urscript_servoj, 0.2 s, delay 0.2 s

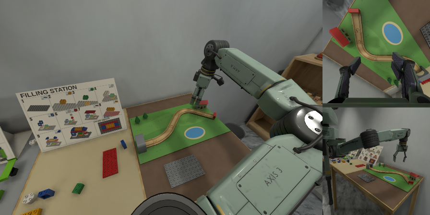R joints 58 108 -81 84 -68 95 136, 768 -97 185, 3 12 -99, -96 27 0, 80. Torso joints 619. Base. Camera 239 13 556, 75 11 -65, 15 -99 0
servoj([1.0092, 1.8865, -1.4104, 1.4710, -1.1816, 1.6649, 2.3677])
rq_move(85)
set_torso([0.619])
set_base([0.000, 0.000, 0.0000])

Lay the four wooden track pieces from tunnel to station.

servoj([1.0166, 1.8913, -1.4010, 1.4884, -1.1668, 1.6711, 2.3820])
